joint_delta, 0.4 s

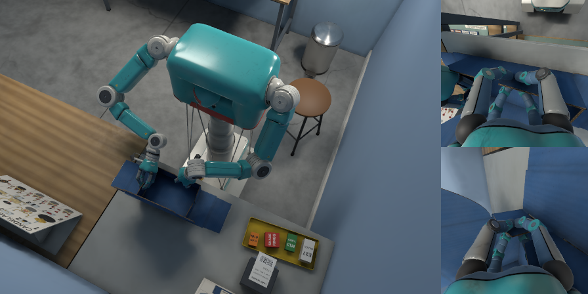R joints 49 39 -78 109 -7 -72 -44, 520 -132 53, 87 8 -49, -42 67 -62, 1, tips 0 -6 122, 7 0 122, 0 8 122, -7 0 123. L joints 37 8 -34 98 42 -100 16, 411 9 55, 3 -36 -93, -75 61 -26, 3, tips 0 11 117, 13 0 118, 0 -5 116, -5 0 117. Torso joints 443. Base. Camera 806 362 1435, -40 -18 -90, -45 89 2

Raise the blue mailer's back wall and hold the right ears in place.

R487489491474480512510499t500529474i463499460m500462460r539500458 L498497492480493510496497t500483487i472500477m500526477r526500476 T499 B500500500
